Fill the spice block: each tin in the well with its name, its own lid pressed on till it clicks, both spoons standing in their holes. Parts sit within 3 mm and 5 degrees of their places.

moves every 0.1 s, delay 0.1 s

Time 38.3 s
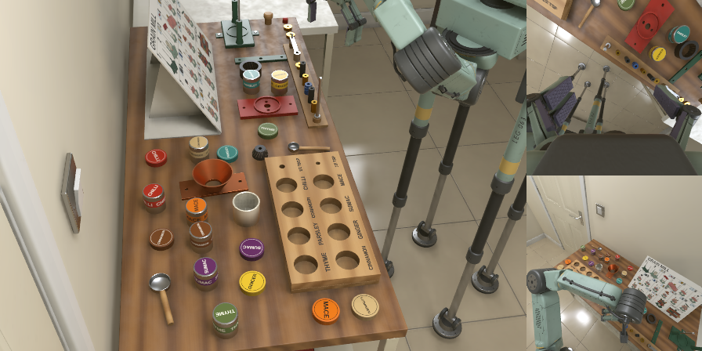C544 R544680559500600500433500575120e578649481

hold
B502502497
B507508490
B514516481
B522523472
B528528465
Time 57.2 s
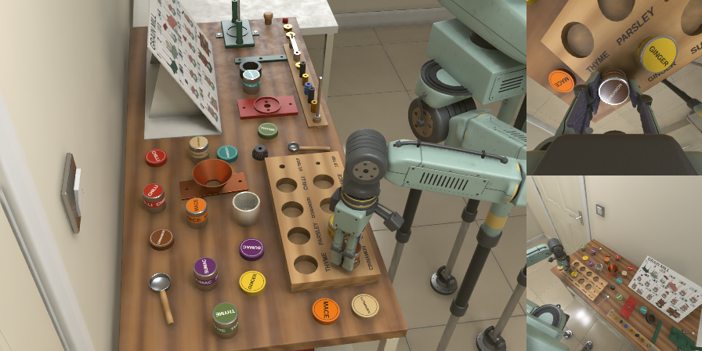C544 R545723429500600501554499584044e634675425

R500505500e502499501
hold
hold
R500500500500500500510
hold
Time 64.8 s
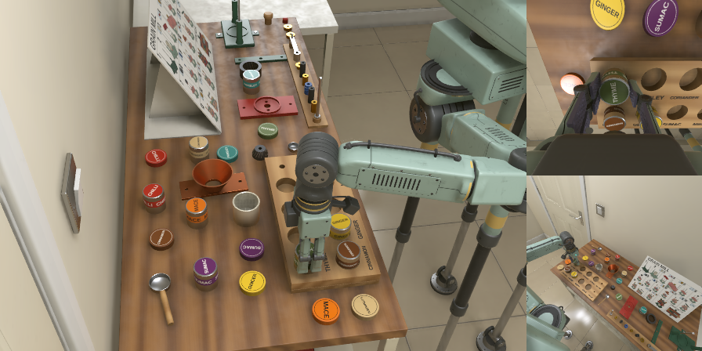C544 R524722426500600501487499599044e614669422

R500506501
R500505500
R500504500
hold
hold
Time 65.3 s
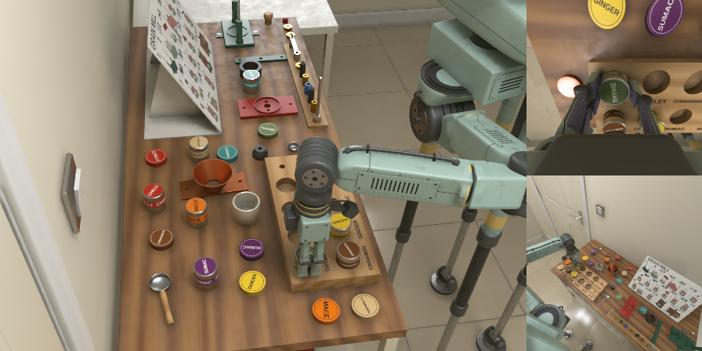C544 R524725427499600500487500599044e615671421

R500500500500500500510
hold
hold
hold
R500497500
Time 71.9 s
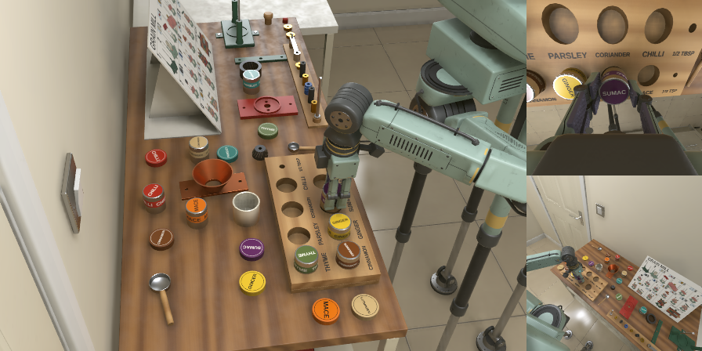C544 R540720465499599512487488598044e622674422

R500501500495500500500
R500502502493501499500
R500504503493500499500
R500505503495500499500
R500506501497500499500
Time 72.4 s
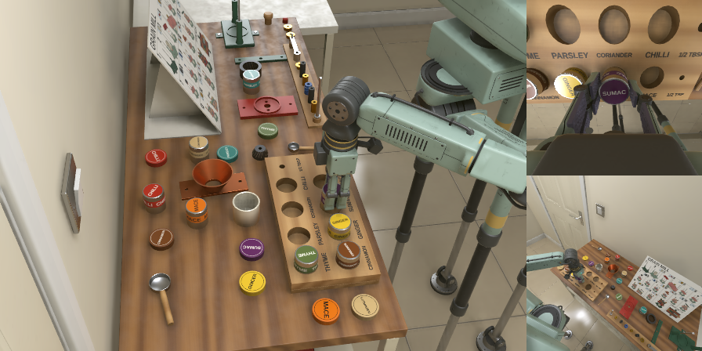C544 R540721466500600502487498599044e620669423

R499506501498500500500
R499505501
R500505500
R500505500
R500505500
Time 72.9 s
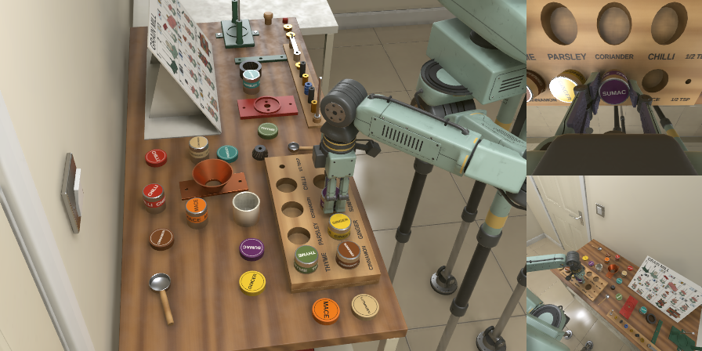C544 R539724466500600500487500599044e619670422

hold
hold
hold
R500500500500500500510
hold
hold
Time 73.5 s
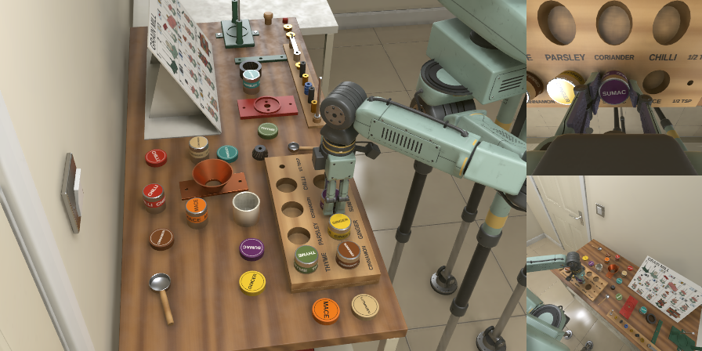C544 R539725466500600500487500599046e619670422

hold
R500496500e501496502
R500488500e501492504
R499479500e499490504
R495471500e494487504
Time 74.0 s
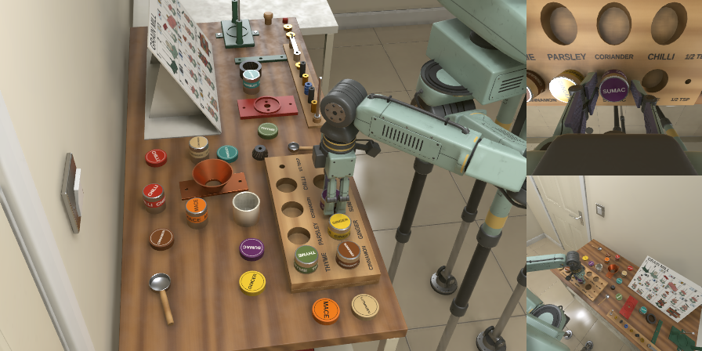C544 R539721466500600500487500599054e619667423

R485468499500500500510e485484504
R469472498
R457479497e453498496
R450486496e446504495
R450494496e450500501
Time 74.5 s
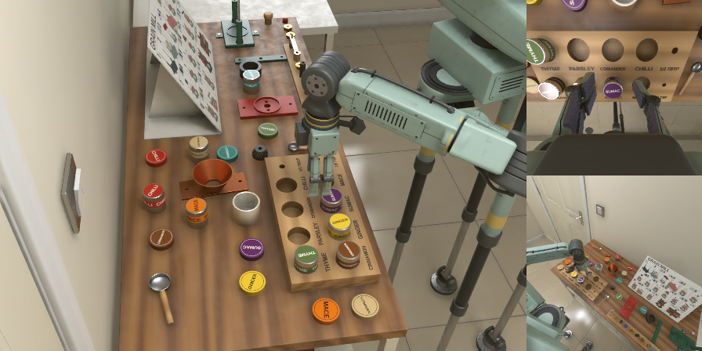C544 R525707465500600501487500599064e600663423

R448497496e453495506
R448499497e454497508
R449502496e456500509
R448505496e456502511
R448507496e457505512
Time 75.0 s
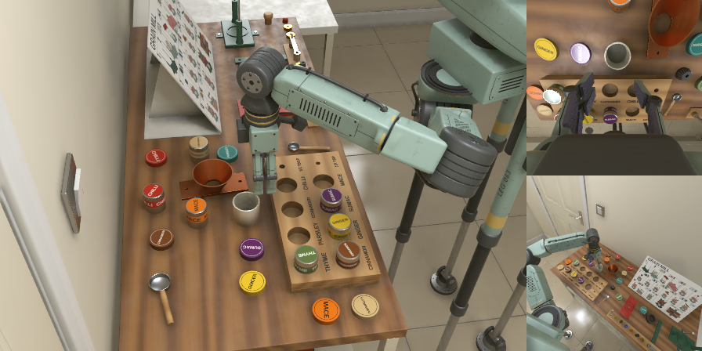C544 R497706463501600501487500599064e575662428

R450509496e458506514
R453512496e462509514
R458515497e466511513
R468519497e474510510
R479519498
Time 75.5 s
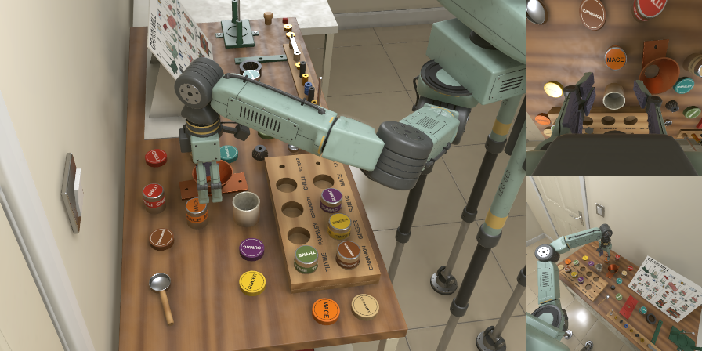C544 R472712462501600501487499599064e555667436

R490517499
R498512500
R500506500
hold
hold
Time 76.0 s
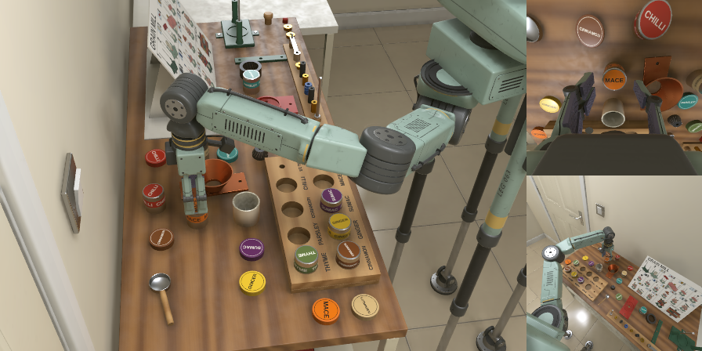C544 R468718462500600500487500599064e554670436

R500508500
R500515500
R500519500
R500518500
R501516500
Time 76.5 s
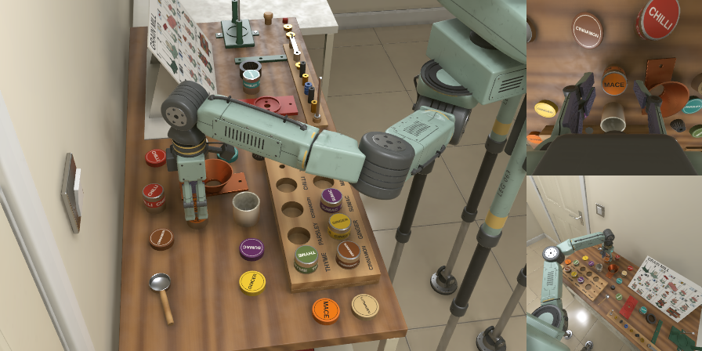C544 R468724462500600500487500599064e554674434

R500511499500500500471
R500507499e500500500
R500504500
hold
hold
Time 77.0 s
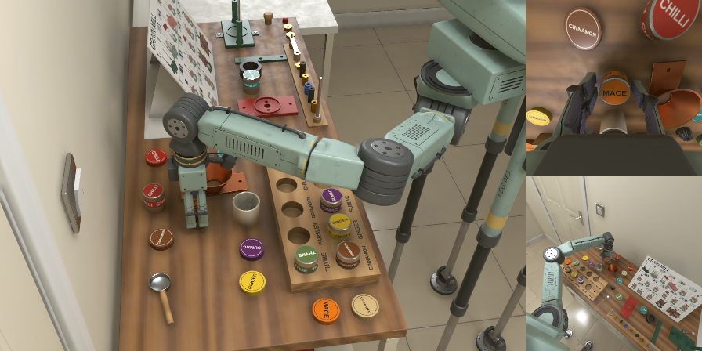C544 R468729462500600500487500599049e554675434

hold
hold
hold
R500491500
R501482501
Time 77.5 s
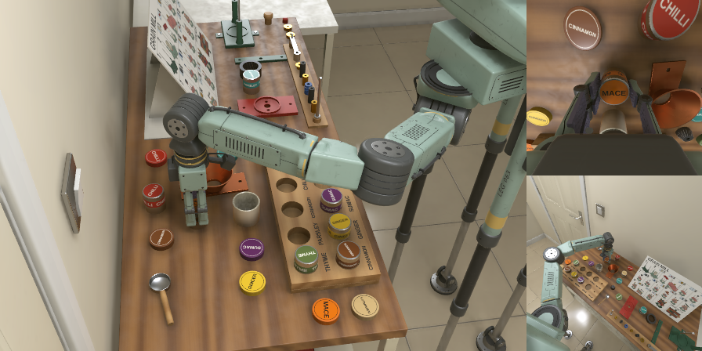C544 R468728462500600500487500599044e554674434

R508473503
R516468505e512483499
R527469509501500500500e521481495
R537473513502500500500e529484491
R544479514503500500500e534489488
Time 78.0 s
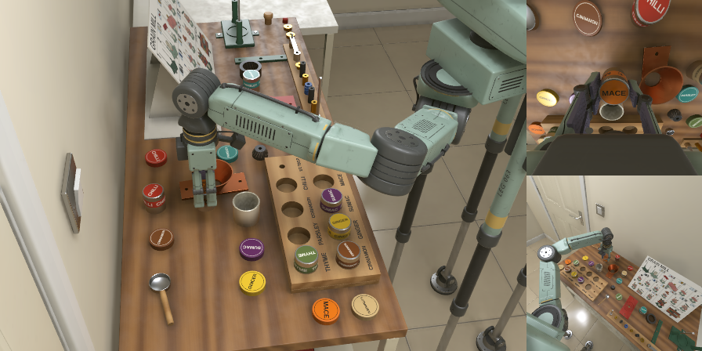C544 R477713465499600501487499599044e563666432

R548484515503500499500e537491488
R548490516503500499500e536495489
R549493516504500499500e537498489
R550496516504500499500e538501489
R548499516504500499500e536503491
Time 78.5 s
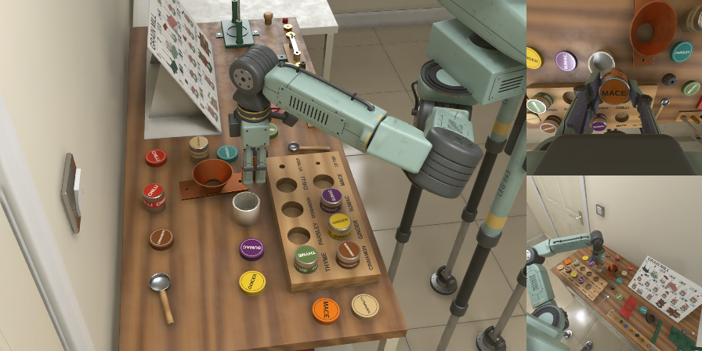C544 R503707473498600506487494599044e584663425

R548503517503500500500e536506492
R548505516503500500500e536508493
R547508515503500499500e535509494
R543512514e531509496
R534517512502500499500
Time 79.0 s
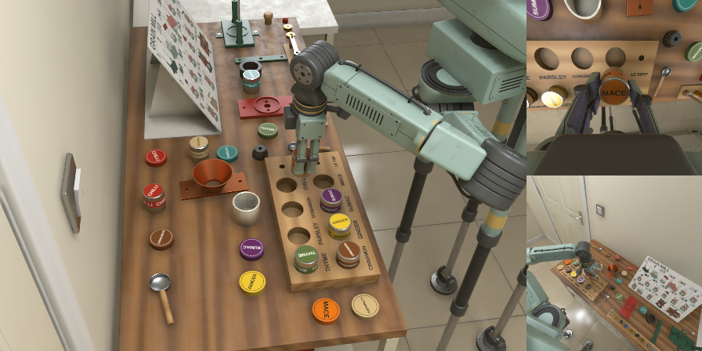C544 R529709481498599510487490599044e603667422

R522519508
R510517504
R503513501
R501507500
hold
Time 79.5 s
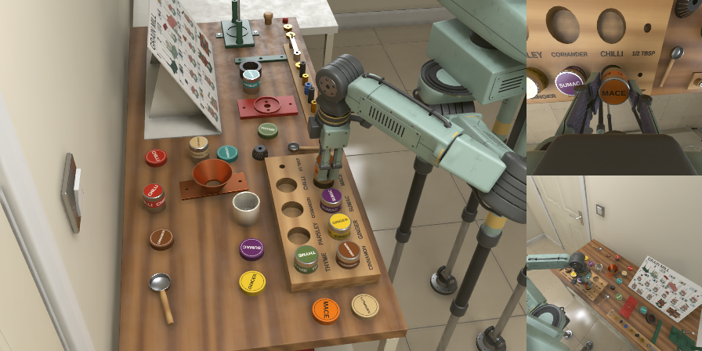C544 R537718484499599512487488598044e608672420

R500500500
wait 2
R500502500
R499504500501501500500
R499505499
R500504499
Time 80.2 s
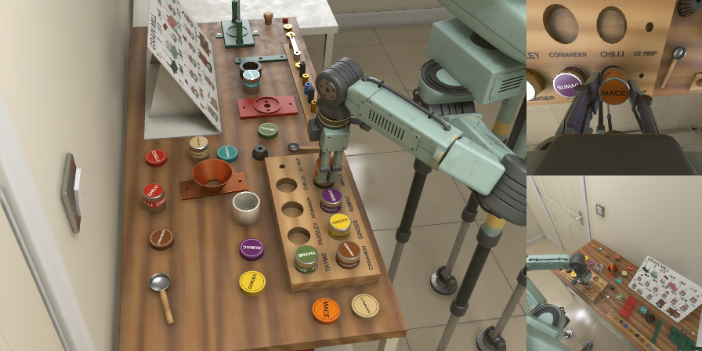C544 R537719484499599512487487598044e607673420

R501502498
R501500497499500501500
R500501499497500500500
R500502502494500499500
R499503502493500499500
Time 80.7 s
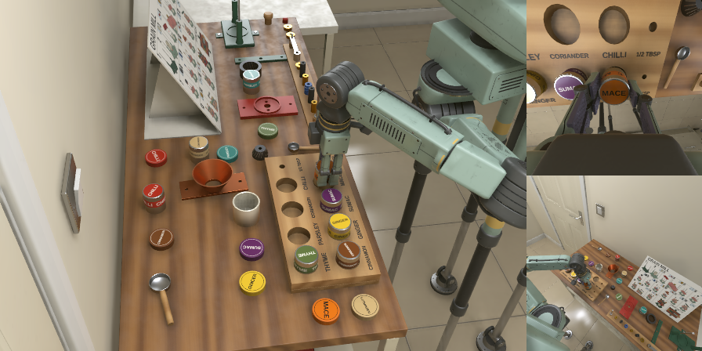C544 R537720483499600510487490599044e606671420

R499504502493500499500e490483506
R500506502495500499500
R500508501
R500507501
R500505501
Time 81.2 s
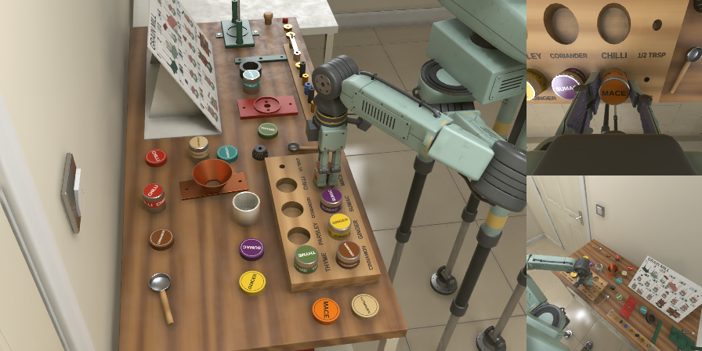C544 R537723484500600501487499599044e603667422

R500505500
R500505500499499500500
R500503500
R500501500500500500500
hold
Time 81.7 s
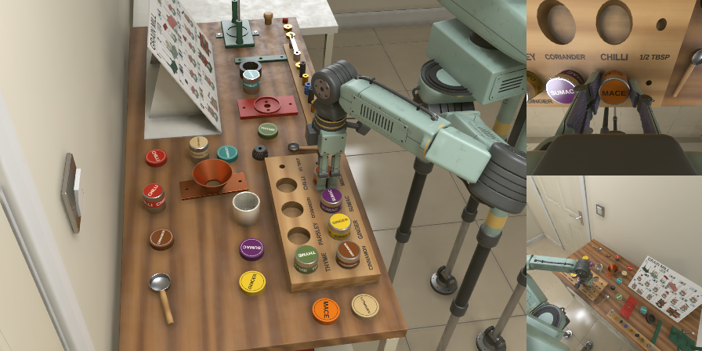C544 R537725484500600500487500599044e603667422

hold
R500500500500500500510
hold
hold
hold
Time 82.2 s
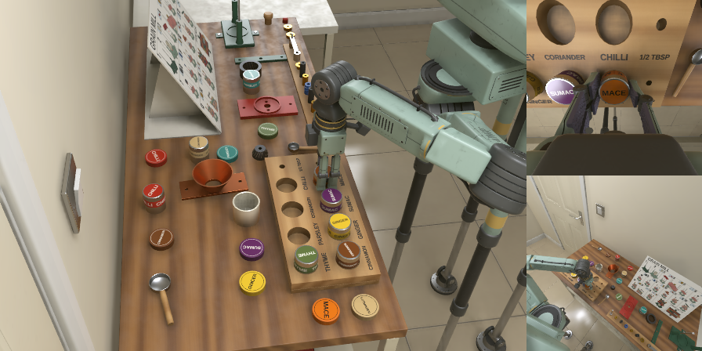C544 R537725484500600500487500599052e603667422

hold
hold
R500497500
R500488500
R498478501
R493468503e486500500
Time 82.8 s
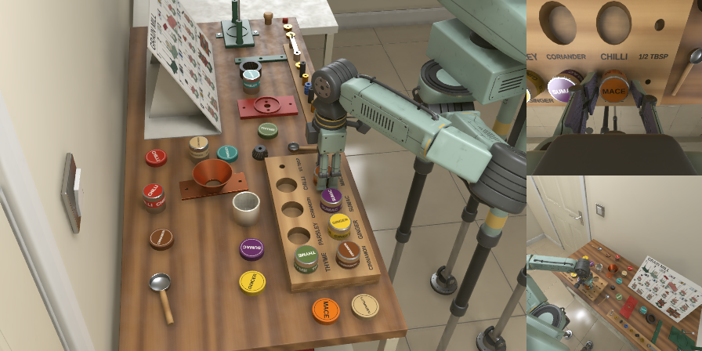C544 R537722484500600500487500599054e603666422

R483466506500499500510e474497502
R468473512500498500500e462486508
R457481517500498500500e447492510
R452488519500497500500e443498512
R450493519500496500500
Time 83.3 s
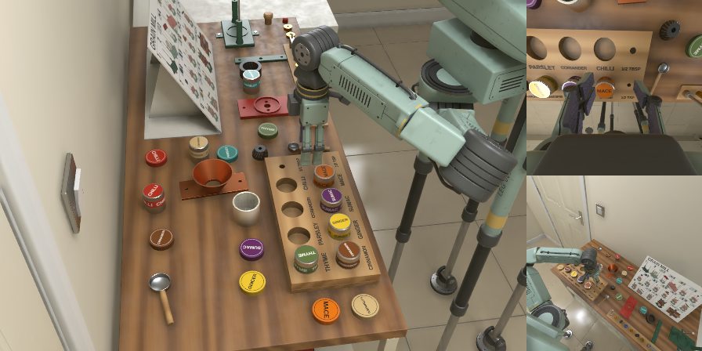C544 R522707491500600500484500599064e580663426

R449496519500496501500e450496520
R449499519500496501500e448507519
R450502519500495501500e452508521
R449505519500495501500e458502525
R450506519499496501500
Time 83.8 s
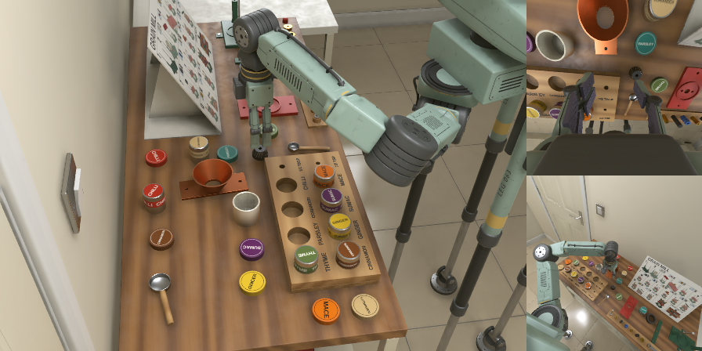C544 R494706501501600501476500597064e554664439

R450508519500497501500
R452512518500497501500
R458515515
R466518513500498502500
R477519508e487506512
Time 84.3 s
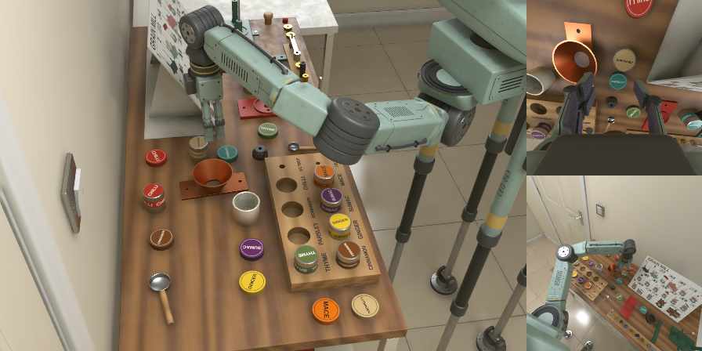C544 R470712511501600500471500596064e535668454

R489517503e494505504
R497512501
hold
hold
hold
